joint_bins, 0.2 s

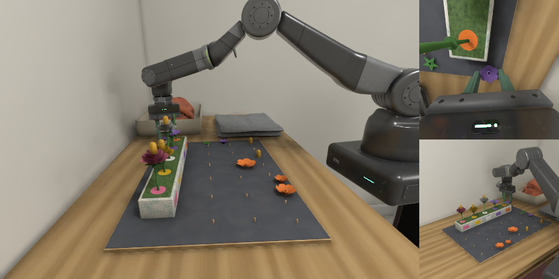R joints 20 70 36 0 75 -115, 715 -308 49, 0 0 -100, 100 8 0, 42. Torso joints 441. Camera 673 522 309, -14 -94 -33, -99 16 -3

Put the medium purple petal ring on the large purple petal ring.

127 130 120 128 134 129 96 128
